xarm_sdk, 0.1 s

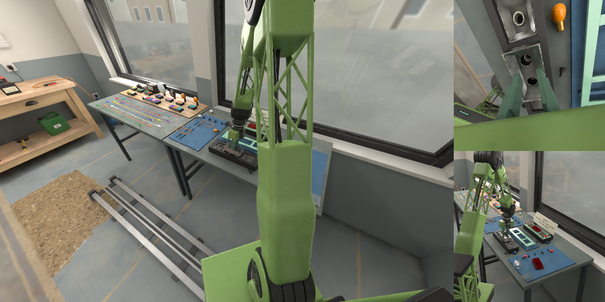R 652 -53 887, -4 12 -99, 67 -74 -11, 28. Base. Head -16 42. Camera 20 172 1474, 71 -20 -67, -28 -96 0
arm.set_servo_cartesian([652.4, -53.0, 886.9, -173.5, -3.1, 41.8])
arm.set_gripper_position(226)
base.move(0.0, 0.0, 0.0)
head.move(-16.0, 42.1)

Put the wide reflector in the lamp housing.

arm.set_servo_cartesian([651.9, -54.9, 884.9, -173.5, -3.1, 41.8])
arm.set_gripper_position(257)
base.move(-0.1, -0.1, 0.0)
